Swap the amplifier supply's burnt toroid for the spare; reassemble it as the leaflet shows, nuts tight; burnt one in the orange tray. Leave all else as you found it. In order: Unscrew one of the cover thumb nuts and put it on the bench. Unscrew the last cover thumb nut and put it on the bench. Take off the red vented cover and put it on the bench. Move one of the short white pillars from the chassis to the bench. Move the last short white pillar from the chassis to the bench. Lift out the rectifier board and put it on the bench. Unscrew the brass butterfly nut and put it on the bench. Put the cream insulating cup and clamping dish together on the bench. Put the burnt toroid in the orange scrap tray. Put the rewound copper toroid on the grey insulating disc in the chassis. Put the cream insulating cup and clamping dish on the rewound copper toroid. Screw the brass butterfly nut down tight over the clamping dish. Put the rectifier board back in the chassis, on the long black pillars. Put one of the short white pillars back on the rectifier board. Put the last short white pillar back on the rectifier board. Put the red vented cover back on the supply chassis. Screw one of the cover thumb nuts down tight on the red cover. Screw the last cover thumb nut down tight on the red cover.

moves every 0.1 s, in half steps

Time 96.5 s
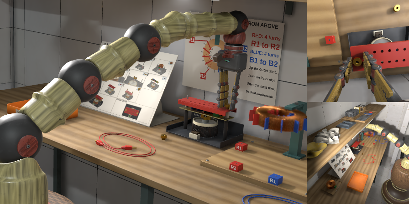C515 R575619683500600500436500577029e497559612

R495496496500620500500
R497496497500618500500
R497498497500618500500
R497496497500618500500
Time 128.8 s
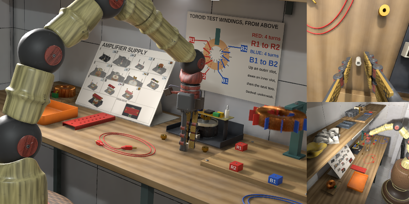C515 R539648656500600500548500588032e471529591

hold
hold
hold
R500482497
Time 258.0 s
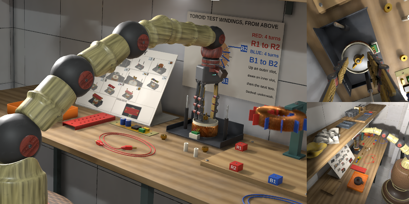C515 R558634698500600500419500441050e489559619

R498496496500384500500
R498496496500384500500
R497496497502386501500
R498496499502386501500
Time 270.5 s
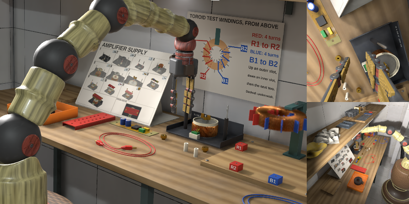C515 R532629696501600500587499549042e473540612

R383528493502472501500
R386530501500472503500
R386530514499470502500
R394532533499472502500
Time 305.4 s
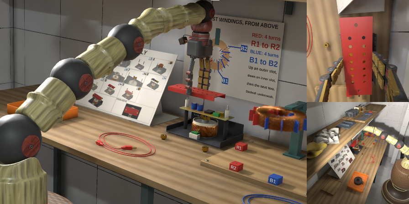C515 R548613707500600500565500576071e485561624

hold
hold
R507500488
R518500478
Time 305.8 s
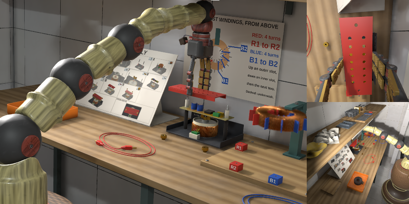C515 R550613706500600500565500576071e485561624

R528502468
R530502465
R532504464
R529506467
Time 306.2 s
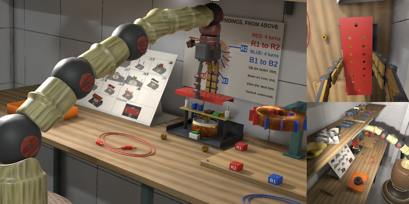C515 R556614700500600500565500576071e488561621

R520516475
R507526485
R501530493
R498526496500500500519
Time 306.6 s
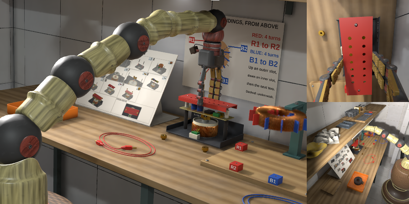C515 R558619698500600500565500576071e489559619

R498522496
R498516496
hold
R498502496
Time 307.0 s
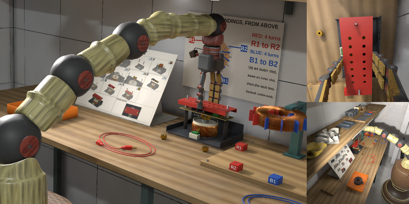C515 R558623698499600500565500576075e489559618

hold
hold
hold
hold
R498488496
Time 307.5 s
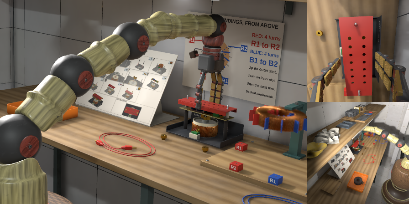C515 R558623698499600500565500576090e489560618

R498478496
R498460496
R498452496
R498454496
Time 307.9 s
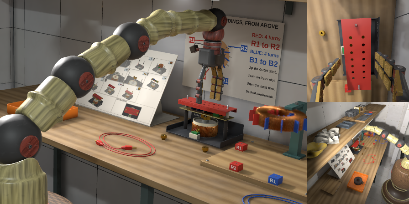C515 R558617698500600500565500576090e489560619

R497470497500500500460
R488486508500500500460
R478494521500498500460
R465498531500488500500
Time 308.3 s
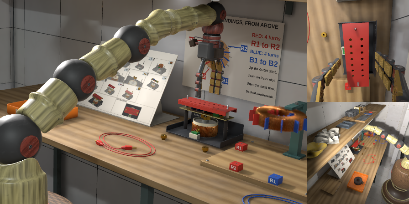C515 R557613699500600500565500576090e489562621

R456500536500472500460
R447498534500442500460
R438500527500412500500
R432500512502396501500
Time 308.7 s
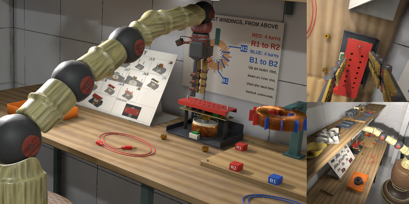C515 R547614708500600499532501595054e484562625

R428498497502392501500
R432508476502390501500
R438520463502390501500
R448528453502394501500
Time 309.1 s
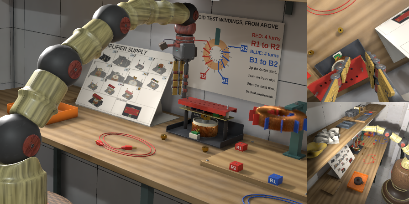C515 R533616705500600500457500590040e474546618

R457532448500398500500
R463550444500402500500
R468568444500408500500
R477570448499420502500
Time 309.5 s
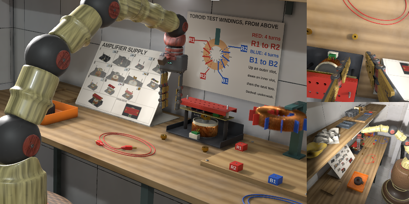C515 R525627695501600500409500541040e467536609

R483560453499436502500
R487552456500456500500
R487548456500472500500
R488538460500486500500
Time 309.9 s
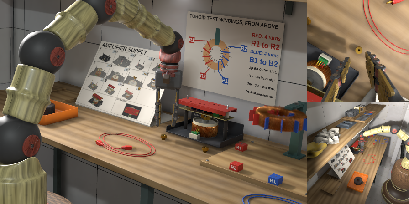C515 R522639686500600500400500507040e465534604

R493528471
R497516482
hold
hold
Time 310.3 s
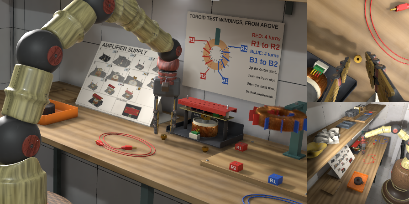C515 R521644682500600500400500505040e464533603

hold
R500502500
R502510501
R503520500
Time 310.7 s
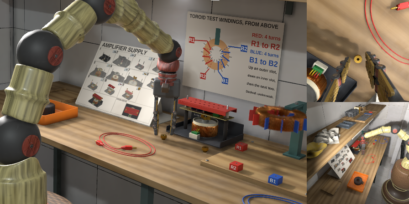C515 R521646683500600500400500505040e465534603

R501522498502500501470
R500518497
R500510497
R500504497500500500500
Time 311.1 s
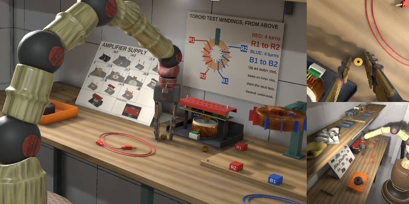C515 R521649683500600500400500505031e466536604

hold
hold
hold
hold
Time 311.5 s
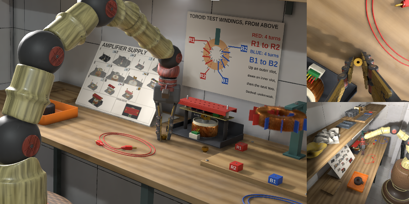C515 R521650683500600500400500505019e466536604

hold
R500482500500498500500
R496468505500490500500
R484458523500466500500
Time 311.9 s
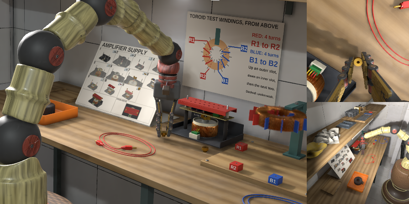C515 R521646684500600500400500500019e465535604

R472460542500438500500
R464458564500414500500
R464452577502398501500
R474438584502392501500
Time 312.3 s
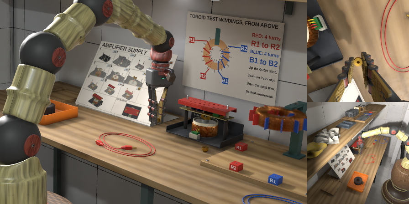C515 R513637698500600500419499441019e463536610

R489426584502390501500
R519412572502394501500
R548410552502398501500
R575420524502398501500
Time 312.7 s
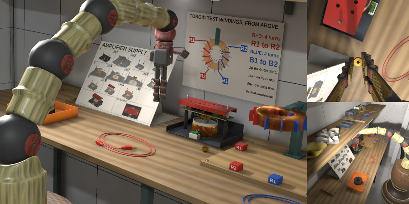C515 R519620712500600499481499402019e466543619

R587438503502396501500
R586458489502400501500e557566525
R575472483503412500500
R552484483501438498500
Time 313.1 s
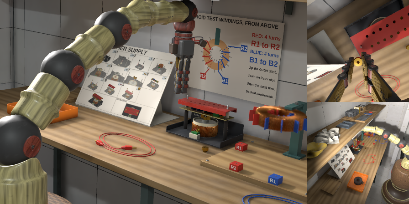C515 R535613711499600500545500411019e476553623

R531490487501464498500
R515494491500482500500
R508498493500490500500
hold
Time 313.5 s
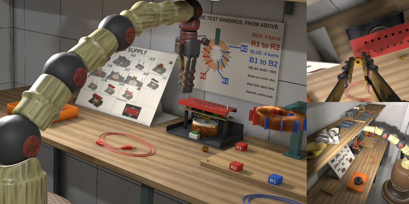C515 R538612710500600500557500418019e478555623

hold
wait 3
R499498494
R498498493
hold
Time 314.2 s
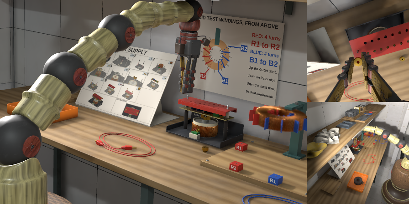C515 R538613710500600500556500417019e478555623

hold
hold
hold
R510498503
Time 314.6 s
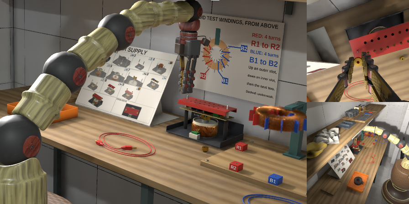C515 R538613710500600500556500417019e478554623

R520500511
R521508512
R513514506
R504514498
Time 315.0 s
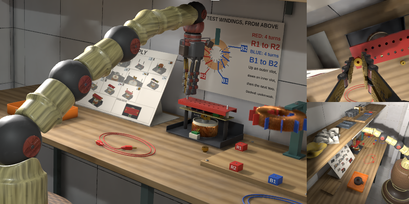C515 R542615713499600500556500417019e482563627

R499514494
R497516495
R498518496
R498512496
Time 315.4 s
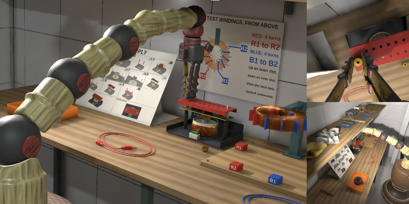C515 R542618712500600500556500417019e482562627

hold
hold
R498504496500546500500
R498504496500592500500
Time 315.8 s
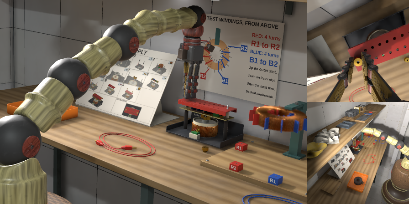C515 R542618712500600500539500408019e482562627

R498504496500618500500
R498504496500620500500
R498504496500620500500
R498504496500620500500
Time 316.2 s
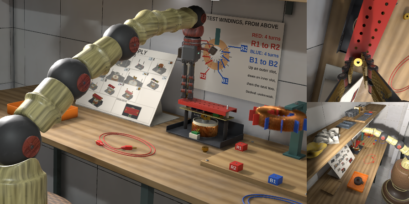C515 R542618712500600500458500409019e482562626

R498504496500620500500
R498504496500620500500
R498504496498620499500
R500504497498620499500
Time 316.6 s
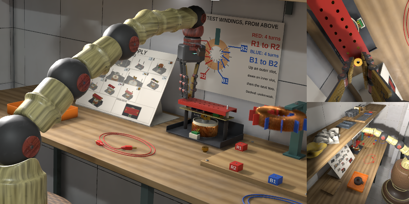C515 R542618712500600500404500471019e482562626

R500504497500620500500
R500504497500620500500
R500504497500618500500
R500504497501618498500
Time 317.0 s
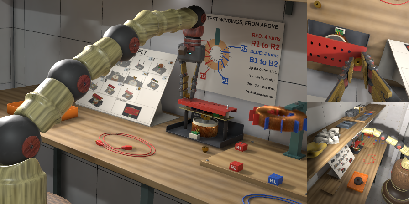C515 R542618712499600500414500551019e482563627

R500504497501620498500
R500504497501620498500
R500504497500620500500
R500504497500620500500
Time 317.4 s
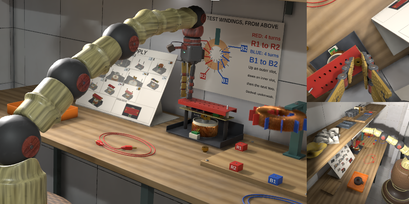C515 R542618712500600500470500595019e482562626

R500504497498620499500
R500504497498620499500
R500504497498620499500
R500502497500620500500
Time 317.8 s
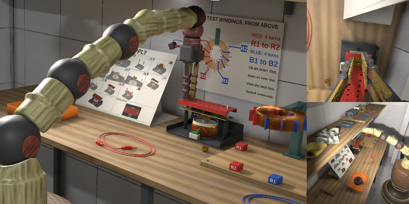C515 R541618712500600500560500580019e482562627

R498502496500620500500
R498502496498620499500
R498502496498620499500
R498502496500616500510
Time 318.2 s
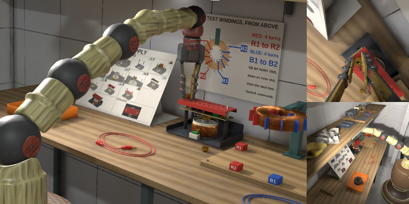C515 R541618712500600500598500519019e482562627

R498502496501590498500
R498502496500558500500
R498502496500528500500
hold
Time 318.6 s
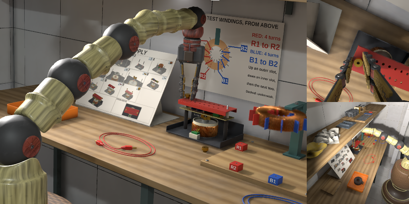C515 R542619713499600500596501473029e482561626

hold
hold
hold
R499498494
hold
